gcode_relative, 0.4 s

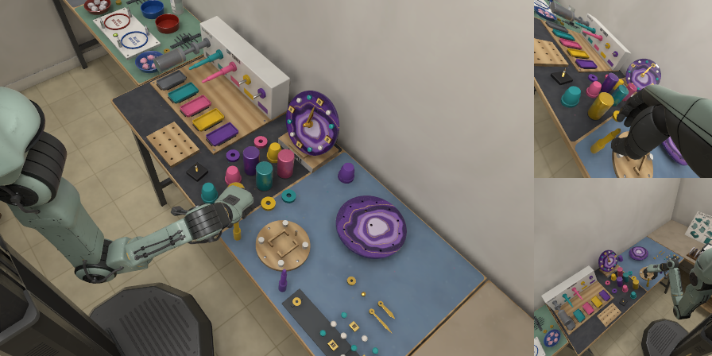R 446 -92 148, 11 4 -99, 91 39 11, 34, tips 19 30 149, 31 83 150, 8 83 149, -13 48 80. Base. Camera 132 -614 1210, 36 44 -82, 78 -62 1

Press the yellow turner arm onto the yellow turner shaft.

G91 G1 X-0.1 Y-0.2 Z-66.1 A0.0 B0.0 C0.0 S34.6
